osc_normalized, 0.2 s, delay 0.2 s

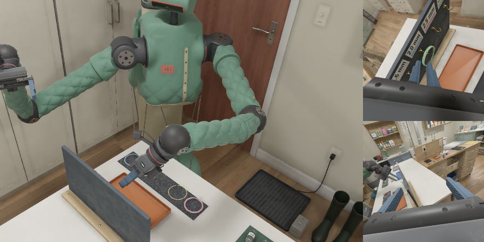R 584 -662 1183, 95 18 -24, 17 -98 -3, 110. L 867 -350 1037, -1 -70 -72, -69 53 -50, 16. Camera 1564 -424 1799, -76 25 -60, 26 96 8

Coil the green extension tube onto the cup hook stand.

[0.000, 0.000, 0.000, 0.000, 0.000, 0.000, -1.00, 0.003, -0.001, -0.002, 0.000, 0.000, 0.000, 0.71]
